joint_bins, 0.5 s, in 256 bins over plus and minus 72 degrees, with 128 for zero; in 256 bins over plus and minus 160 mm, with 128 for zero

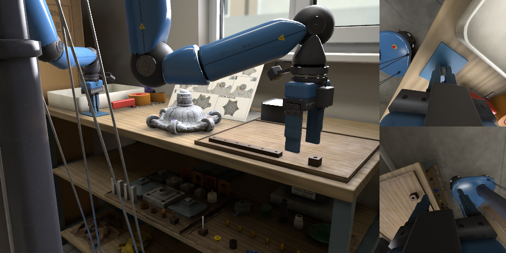R joints 76 -5 114 0 -109 36, 158 -526 99, 0 0 -100, -93 37 0, 71. L joints 20 20 69 0 -88 80, 529 375 22, 0 0 -100, 99 17 0, 14. Torso joints 734. Base. Camera -498 -594 296, 87 43 -25, 44 -90 -1

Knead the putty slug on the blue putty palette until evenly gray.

128 128 128 128 128 128 192 128 127 133 128 123 128 71 128 128 128 128
